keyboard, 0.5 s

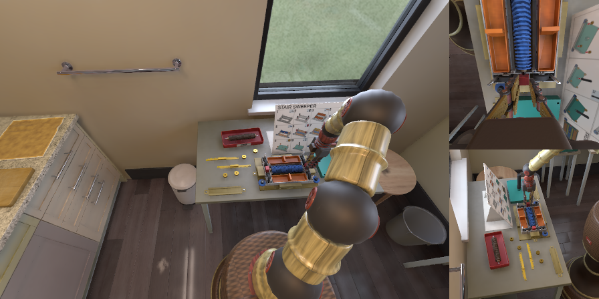R 461 866 558, 0 100 0, -7 0 100, 22. Base. Camera 951, 0 80 60, 100 0 0

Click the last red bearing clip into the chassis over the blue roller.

> f12 w1 x10
